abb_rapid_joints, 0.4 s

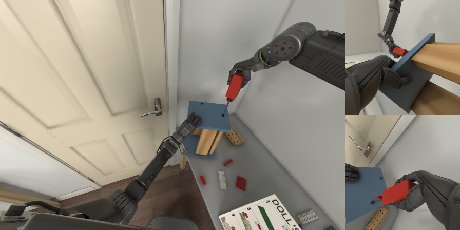R joints 106 49 -93 94 87 -64 13, 597 -197 1269, 6 -9 -99, 85 53 0, 35, tips 8 18 104, 33 61 107, 10 72 108, -12 56 105, -23 56 92. L joints 12 -2 -27 75 -22 37 -2, 563 -64 1066, 90 -42 -6, 14 43 -89, 9, tips 25 -33 104, 18 -58 107, 4 -51 106, -11 -43 100, -24 -70 92. Torso joints 880. Base. Camera 135 8 1550, 68 8 -73, 12 -99 0
T_ROB_R: MoveAbsJ [105.8,49.5,-92.6,93.9,86.5,-63.6,13.3], vmax, fine, tool0;
T_ROB_R: g_MoveTo 35.3;
T_ROB_R: Set_thumb [7.7,18.3,103.8];
T_ROB_R: Set_index [33.2,60.7,107.2];
T_ROB_R: Set_middle [9.7,71.7,107.7];
T_ROB_R: Set_ring [-11.6,56.2,104.8];
T_ROB_R: Set_little [-22.8,55.7,92.1];
T_ROB_L: MoveAbsJ [12.0,-1.6,-26.5,75.0,-21.7,36.6,-1.7], vmax, fine, tool0;
T_ROB_L: g_MoveTo 8.7;
T_ROB_L: Set_thumb [24.6,-32.9,103.6];
T_ROB_L: Set_index [17.7,-58.0,106.8];
T_ROB_L: Set_middle [3.7,-50.6,106.5];
T_ROB_L: Set_ring [-11.0,-43.0,100.4];
T_ROB_L: Set_little [-23.8,-69.8,92.0];
Set_torso [880.1];
Set_base [0.0,0.0,0.0];

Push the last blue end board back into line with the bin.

T_ROB_R: MoveAbsJ [105.2,49.6,-92.8,94.4,85.9,-63.0,13.7], vmax, fine, tool0;
T_ROB_R: g_MoveTo 20.7;
T_ROB_R: Set_thumb [12.0,50.4,91.3];
T_ROB_R: Set_index [30.1,52.9,106.5];
T_ROB_R: Set_middle [6.2,50.2,101.9];
T_ROB_R: Set_ring [-10.5,51.1,103.4];
T_ROB_R: Set_little [-22.7,55.6,92.1];
T_ROB_L: MoveAbsJ [11.8,-1.7,-26.5,75.3,-21.6,36.5,-1.6], vmax, fine, tool0;
T_ROB_L: g_MoveTo 0.0;
T_ROB_L: Set_thumb [16.8,-55.3,92.8];
T_ROB_L: Set_index [17.6,-50.7,105.9];
T_ROB_L: Set_middle [4.0,-40.4,102.4];
T_ROB_L: Set_ring [-9.6,-36.8,97.1];
T_ROB_L: Set_little [-23.2,-70.2,91.9];
Set_base [0.2,0.1,0.0];
